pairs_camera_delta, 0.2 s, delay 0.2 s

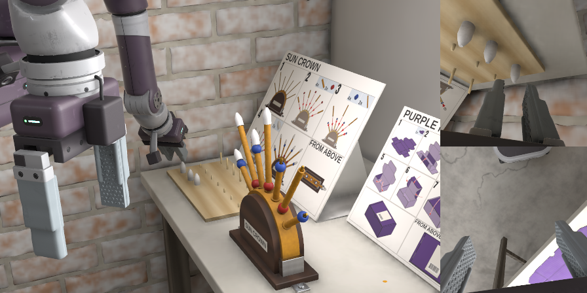R -126 65 558, 5 94 34, 38 -33 86, 94. L -102 17 1416, 25 51 82, -94 -6 33, 24. Base. Camera 1317, -5 -94 -34

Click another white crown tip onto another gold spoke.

R: position x=+0 y=+0 z=+0 | L: position x=+2 y=+5 z=+13 rotation rx=+0.0 ry=-0.5 rz=-0.2 | base forward=+0 left=+0 turn_left=+0.0
